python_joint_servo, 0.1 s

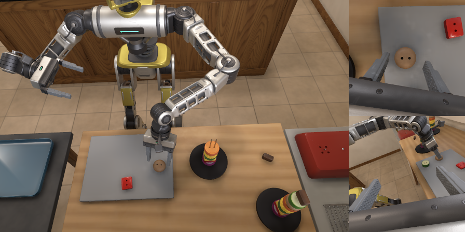R joints 26 47 9 122 -62 85 -29, 356 -175 1124, 12 93 -34, 99 -14 -4, 110. L joints 85 34 -91 89 -111 68 46, 571 124 921, 41 -11 -91, -24 -97 0, 67. Torso joints 396. Camera 881 213 1732, -53 -3 -85, -2 100 -3
right.servo_j([0.453, 0.817, 0.149, 2.123, -1.089, 1.489, -0.498])
right.gripper.move(0.110)
left.servo_j([1.492, 0.591, -1.585, 1.561, -1.941, 1.191, 0.801])
left.gripper.move(0.067)
torso.move(0.396)

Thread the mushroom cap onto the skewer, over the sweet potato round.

left.servo_j([1.463, 0.571, -1.595, 1.517, -1.960, 1.159, 0.788])
left.gripper.move(0.065)
